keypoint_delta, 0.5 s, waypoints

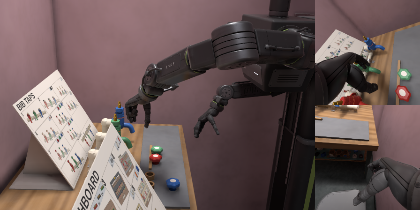R 231 595 1328, 8 84 -53, -88 31 36, 81, tips 13 -10 103, 18 89 104, 3 90 105, -11 90 102, -24 88 86. L -49 418 1021, 0 100 -1, 72 -1 -70, 52, tips 13 -7 104, 20 -72 106, 5 -71 105, -8 -34 55, -18 -33 50. Camera 570, 1 33 94, 100 -3 0

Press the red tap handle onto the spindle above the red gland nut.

R500500500 L557583480520501527480501480t500500500i500500500m500499500r500500500l500500500
